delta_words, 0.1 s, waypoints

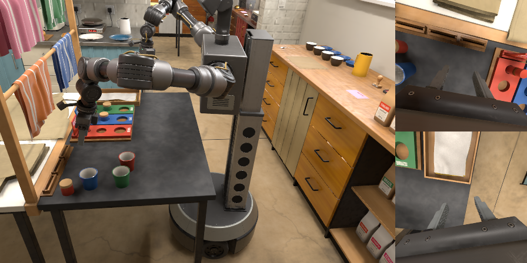R -265 554 1557, -10 99 -1, -49 -4 87, 61. L -412 623 928, -24 97 -3, -12 0 99, 56. Base. Camera 722, 3 52 85, 100 -5 0

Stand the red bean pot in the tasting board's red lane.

R left 1 away 1 tipaway 0 L near 69 tipaway 0 B500500501
